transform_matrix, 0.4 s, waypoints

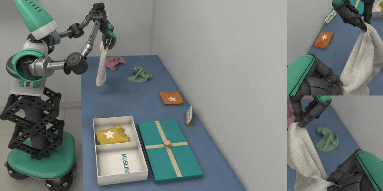R 503 -24 365, -16 1 -99, 83 55 -13, 0, tips 15 36 124, 22 50 126, 4 50 127, -12 47 122, -28 49 110. L 504 145 363, -18 0 -98, -75 64 14, 0, tips 14 -44 124, 22 -54 127, 4 -43 123, -13 -47 122, -28 -49 110. Base. Camera 384 -1653 990, 20 83 -52, 98 -20 7
right matrix: -0.538 0.827 -0.161 0.503 0.837 0.547 0.011 -0.024 0.098 -0.129 -0.987 0.365; gripper: 0.000; thumb: 0.015 0.036 0.124; index: 0.022 0.050 0.126; middle: 0.004 0.050 0.127; ring: -0.012 0.047 0.122; little: -0.028 0.049 0.110
left matrix: -0.633 -0.754 -0.176 0.504 -0.767 0.642 0.005 0.145 0.110 0.138 -0.984 0.363; gripper: 0.000; thumb: 0.014 -0.044 0.124; index: 0.022 -0.054 0.127; middle: 0.004 -0.043 0.123; ring: -0.013 -0.047 0.122; little: -0.028 -0.049 0.110
base: 0.000 0.000 0.000

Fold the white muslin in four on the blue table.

right matrix: -0.518 0.801 -0.300 0.460 0.839 0.545 0.005 -0.087 0.167 -0.249 -0.954 0.365; thumb: 0.021 0.078 0.101; index: 0.017 0.025 0.112; middle: 0.005 0.035 0.118; little: -0.027 0.048 0.110
left matrix: -0.612 -0.729 -0.307 0.461 -0.766 0.643 0.002 0.082 0.196 0.237 -0.952 0.363; thumb: 0.021 -0.081 0.101; index: 0.018 -0.027 0.113; middle: 0.006 -0.036 0.119; little: -0.028 -0.050 0.110
